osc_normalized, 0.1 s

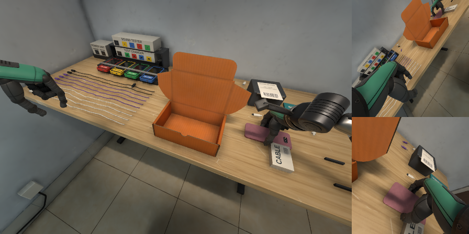R 498 -317 815, 1 0 -100, 93 -38 1, 65, tips 15 4 124, 24 84 126, 6 85 125, -11 43 55, -22 42 51. L 469 329 959, 0 -1 -100, -67 74 -1, 18, tips 15 -24 124, 15 -71 126, 6 -43 74, -10 -41 66, -22 -39 60. Base. Head 0 31. Camera 195 0 1197, 71 0 -71, 0 -100 0

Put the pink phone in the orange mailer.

[0.003, -0.001, 0.036, 0.000, 0.000, 0.000, 0.12, 0.000, 0.000, 0.000, 0.000, 0.000, 0.000, 0.000, 0.000, 0.000, 0.000, 0.000, 0.000, 0.000, 0.000, 0.000, 0.000, 0.000, 0.000, 0.000, 0.000, 0.000, 0.62, 0.000, 0.000, 0.000, 0.000, 0.000, 0.000, 0.000, 0.000, 0.000, 0.000, 0.000, 0.000, 0.000, 0.000, 0.000, 0.000, 0.000, 0.000, 0.000, 0.000]
